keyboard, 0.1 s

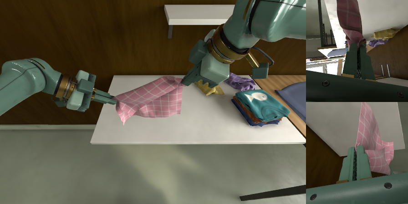R 100 217 280, -28 88 37, -25 30 -92, 3. L -140 309 287, 74 64 21, 0 -31 95, 3. Base. Head 0 48. Camera 1280, 0 74 67, 100 0 0

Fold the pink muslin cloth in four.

R> f5 s3 x3 L> f5 s3 x3
